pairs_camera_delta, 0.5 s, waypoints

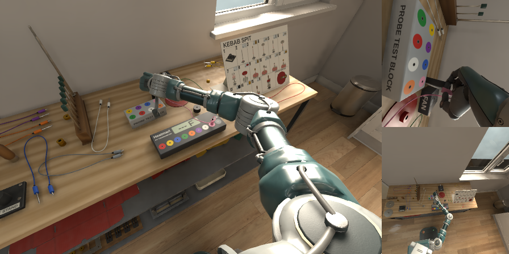R -161 -185 802, 22 -20 95, -96 -20 18, 0, tips 16 35 106, 19 56 108, 6 45 63, -10 43 56, -22 42 51. Base. Camera 595, 0 -65 -76

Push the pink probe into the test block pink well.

position x=+0 y=+7 z=+4 grip=+1 thumb thumb_x=+3 thumb_y=+15 thumb_z=-8 index index_x=+3 index_y=-15 index_z=-8 middle middle_x=+0 middle_y=+0 middle_z=+0 ring ring_x=+0 ring_y=+0 ring_z=+0 little little_x=+1 little_y=-1 little_z=+1 | base forward=+0 left=+0 turn_left=+0.0
